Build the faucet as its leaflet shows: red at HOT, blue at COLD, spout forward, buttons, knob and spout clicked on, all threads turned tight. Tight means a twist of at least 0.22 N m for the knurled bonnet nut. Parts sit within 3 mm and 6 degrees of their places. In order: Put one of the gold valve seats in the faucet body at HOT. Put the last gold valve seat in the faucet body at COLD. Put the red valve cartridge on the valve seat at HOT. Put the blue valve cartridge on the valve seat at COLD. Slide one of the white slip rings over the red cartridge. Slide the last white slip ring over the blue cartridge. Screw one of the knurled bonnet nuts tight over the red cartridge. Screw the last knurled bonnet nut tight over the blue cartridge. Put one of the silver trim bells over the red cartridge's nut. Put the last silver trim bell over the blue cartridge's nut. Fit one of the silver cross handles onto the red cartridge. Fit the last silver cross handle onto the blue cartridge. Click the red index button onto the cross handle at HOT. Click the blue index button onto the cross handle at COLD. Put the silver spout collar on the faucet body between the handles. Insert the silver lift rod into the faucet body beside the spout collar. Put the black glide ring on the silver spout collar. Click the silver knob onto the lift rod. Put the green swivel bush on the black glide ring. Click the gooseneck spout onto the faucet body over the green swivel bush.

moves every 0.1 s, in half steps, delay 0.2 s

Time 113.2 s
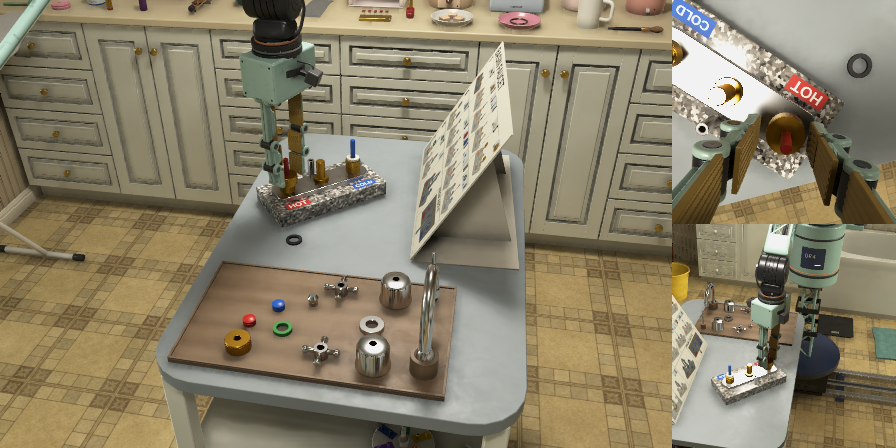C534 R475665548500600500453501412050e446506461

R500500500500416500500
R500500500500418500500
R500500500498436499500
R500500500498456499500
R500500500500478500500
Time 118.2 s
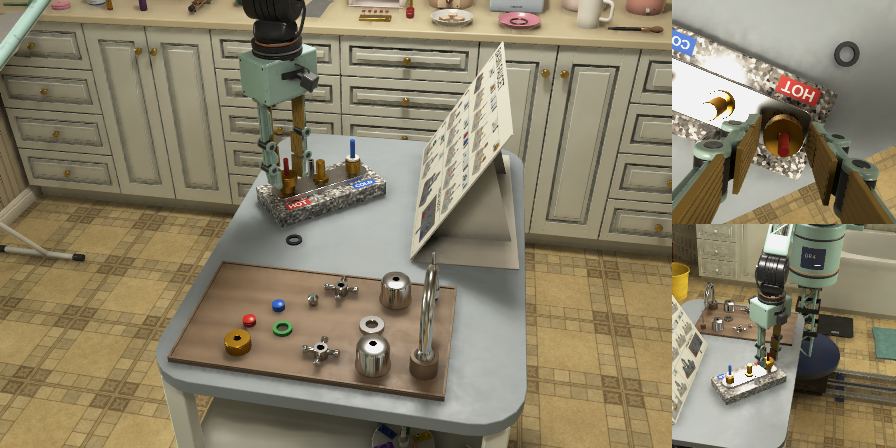C534 R475665547500600500427500432049e446506461

R500412496500498500500
R497408481500490500500
R493432447500472500500
R488466409498454499500
R488502390497442501500
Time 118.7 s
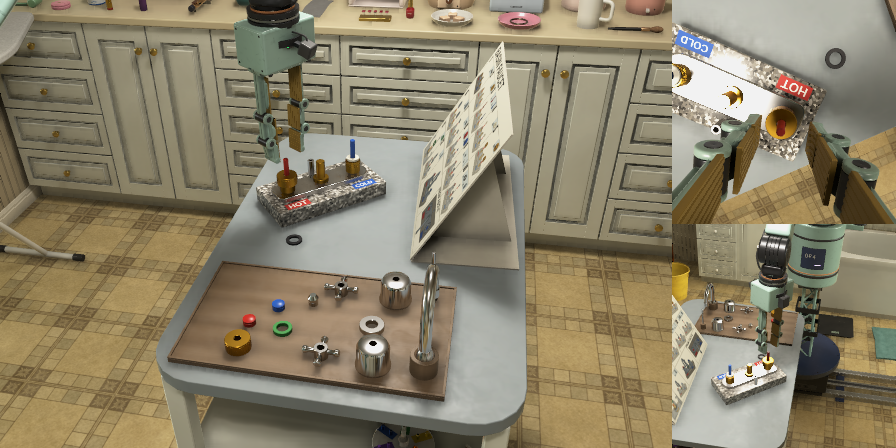C534 R475647543501600501432501426049e444491453

R487516387497440501500
R485522384496440500500
R483522385496440500503
R485522386496438500500
R487524385496438500500
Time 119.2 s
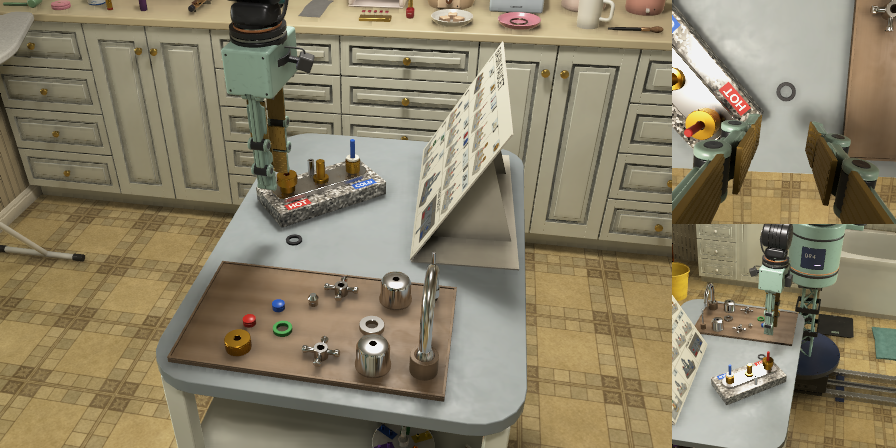C534 R471650514501600502479503402049e444474442

R485524384493440501500
R485524386493440501500
R485522386496440500500
R485522386496440500500
R487522387496442500500
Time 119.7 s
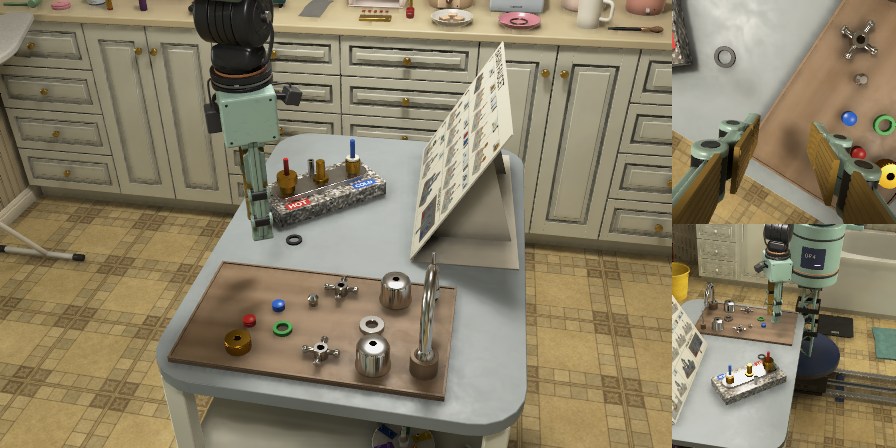C534 R467656485501600502534502406052e446466433

R484524388494442499500
R484524388496440500500
R485524391496442500500
R489530406496452500500
R490538428495462502500
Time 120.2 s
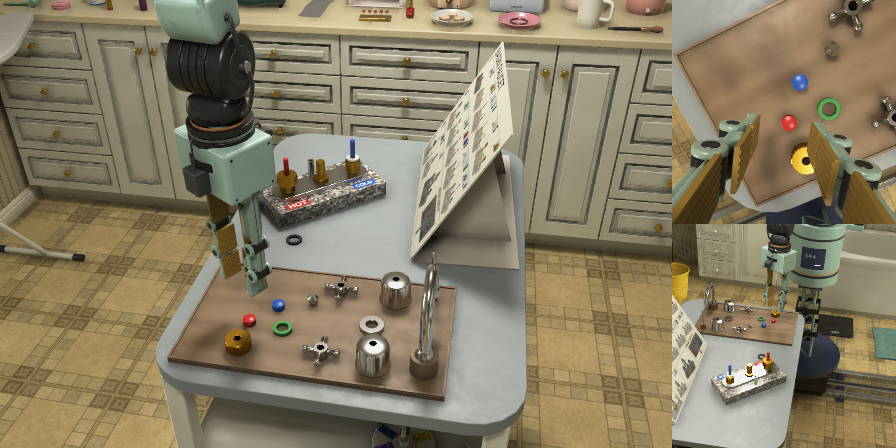C534 R463662456501600503577501436052e450463428

R494540460495478502500
R498534484
R498520499
R499508502
hold
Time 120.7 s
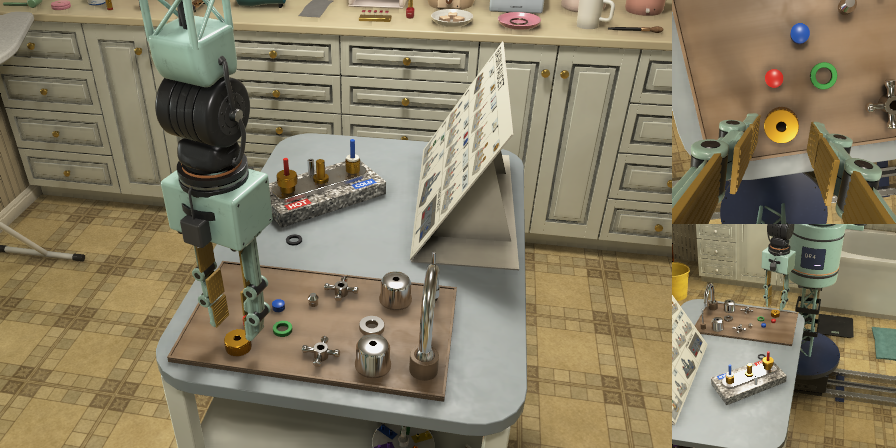C534 R461670446500600501587500451052e454468432

hold
R498514499
R496528500498498499500
R497538501
R499534502500500500500
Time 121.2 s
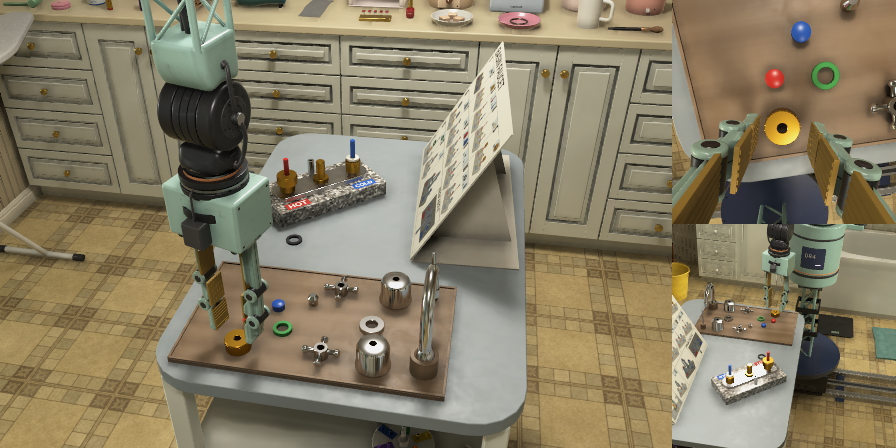C534 R461673446500600500587500452052e455471434

R501526498
R500518500
R500510500500500500500
hold
hold
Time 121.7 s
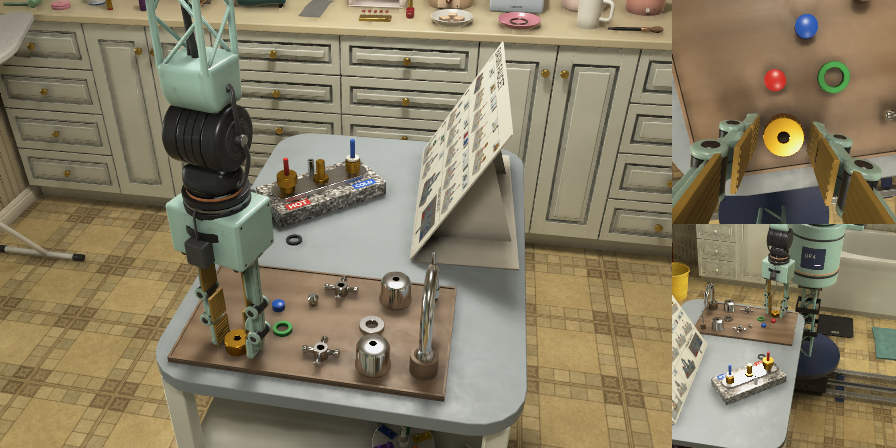C534 R461679446500600500588500452052e457477438

hold
R500500500500500500460
R500500500500500500460
R500500500500500500460
hold
R500500500500500500460
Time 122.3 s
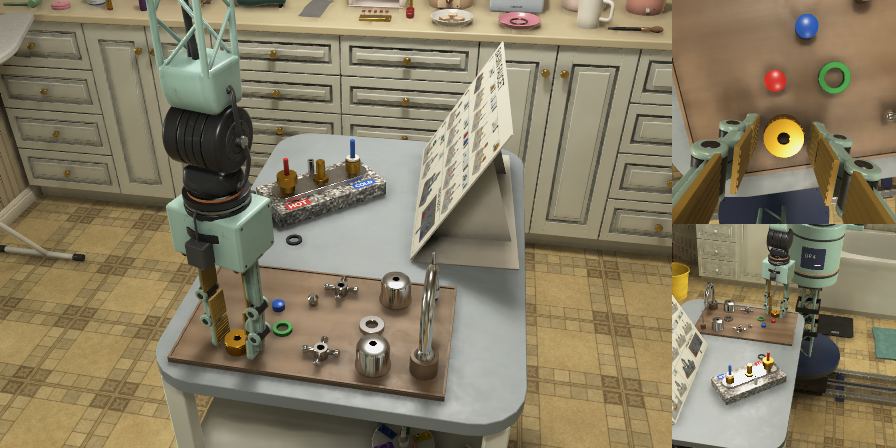C534 R461679446500600500588500452048e457477438

hold
hold
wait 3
R502478505500496500500
R506454516500490500500
R515442540500472500500
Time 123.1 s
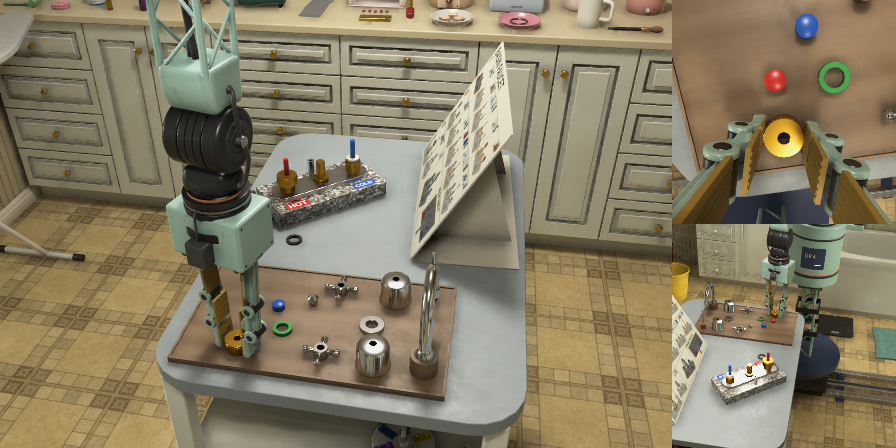C534 R461679446500600500588500452038e457476437

R527446569500454500500
R534452587498442499500
R537452595498438499500
R538454598503434499500
R538456598503434499500
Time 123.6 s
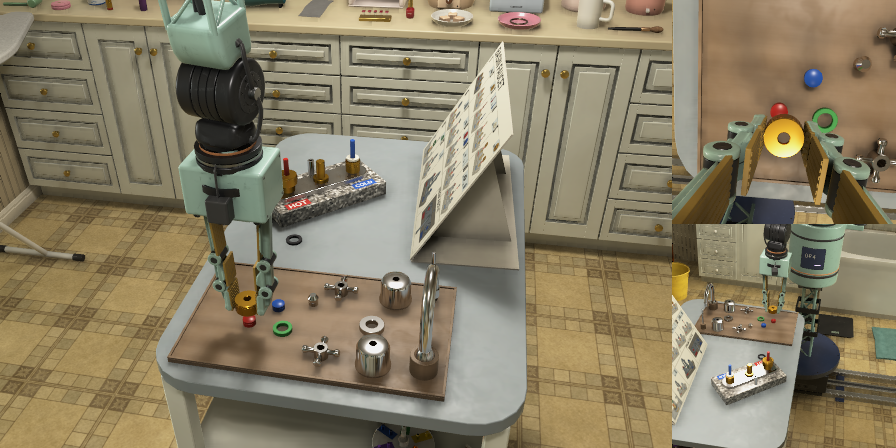C534 R467665461500600499599500485038e452467432

R536454597504436500500
R538454598504436500500
R538456598503434499500
R538456598503434499500
R536456597503436497500
